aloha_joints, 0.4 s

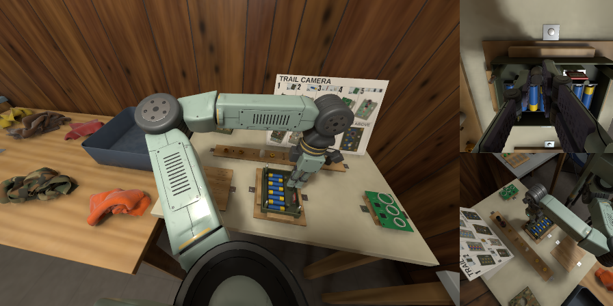R joints -41 107 76 126 68 91 4, 556 -157 65, 0 0 -100, -100 2 0, 14. Torso joints 618. Base. Camera 236 12 489, 69 10 -71, 15 -99 0
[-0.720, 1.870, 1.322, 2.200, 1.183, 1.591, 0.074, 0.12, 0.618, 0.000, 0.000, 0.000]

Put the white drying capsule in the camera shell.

[-0.720, 1.862, 1.338, 2.208, 1.199, 1.580, 0.070, 0.08, 0.618, 0.000, 0.000, 0.000]
